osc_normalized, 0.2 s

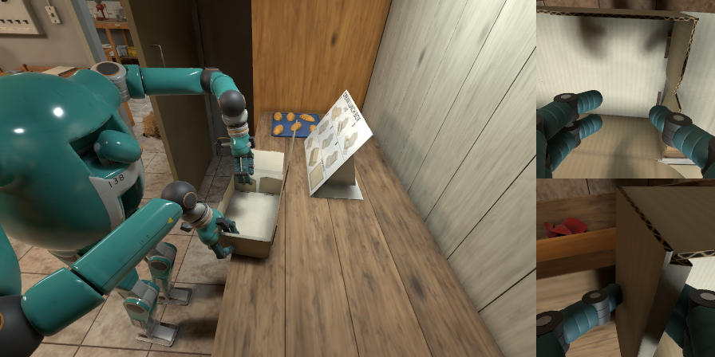R 478 -119 37, 36 20 -91, -4 98 20, 3, tips 0 -9 143, 12 11 145, -12 11 145. L 492 92 121, 18 -8 -98, 8 99 -7, 39, tips 0 29 145, 12 -27 146, -12 -28 147. Base. Camera 614 -509 599, -8 78 -62, 99 11 2

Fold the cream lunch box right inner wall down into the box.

[0.000, 0.000, 0.000, 0.000, 0.000, 0.000, 1.00, 0.000, 0.000, 0.000, 0.000, -0.007, -0.002, 0.000, -0.007, -0.006, 0.122, -0.340, 0.018, -0.092, 0.081, -0.056, 0.37, 0.000, 0.000, 0.000, 0.000, 0.000, 0.000, 0.000, 0.000, 0.000, 0.000, 0.000, 0.000]
